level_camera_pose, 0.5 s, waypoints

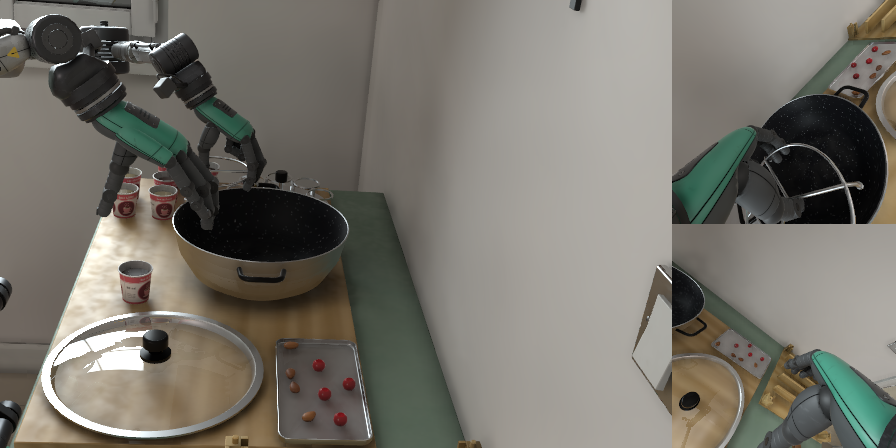R -171 422 912, 0 100 0, 100 0 9, 96, tips 15 -12 123, 21 106 124, 4 106 125, -13 107 122, -28 104 102. L -135 561 1364, -1 100 -1, -99 -1 15, 56, tips 16 -10 124, 24 -84 125, 6 -79 125, -10 -42 56, -22 -42 51. Base. Camera 744, 4 42 91, 100 -9 0
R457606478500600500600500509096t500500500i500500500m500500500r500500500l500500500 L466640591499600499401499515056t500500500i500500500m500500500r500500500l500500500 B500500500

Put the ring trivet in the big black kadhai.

L490665587500600499406500467041t501490500i498507500m500501500r500500501l501501501
